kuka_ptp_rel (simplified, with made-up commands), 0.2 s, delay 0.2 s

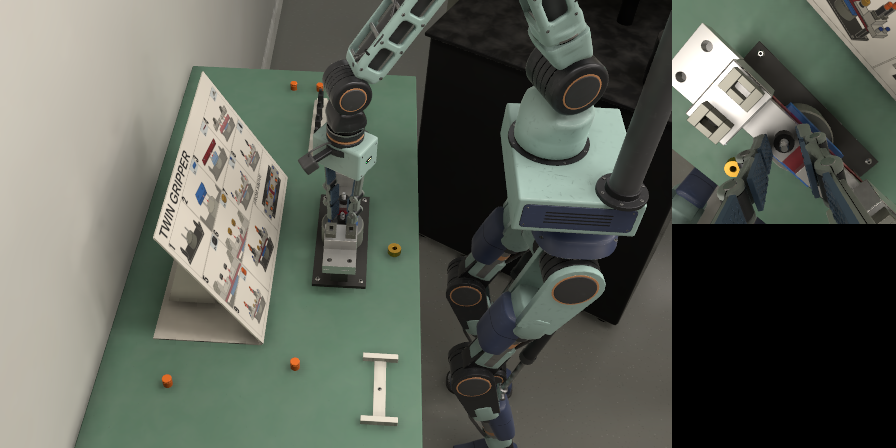R joints -23 22 -2 122 1 35 -40, 404 144 107, 0 0 -100, 87 -49 0, 28. Torso joints 417. Base. Camera 360 1154 1144, 4 -69 -73, -100 -7 1

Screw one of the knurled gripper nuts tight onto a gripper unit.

PTP_REL {A1 0.31, A2 -3.24, A3 0.25, A4 0.18, A5 -0.32, A6 3.08, A7 -0.83}
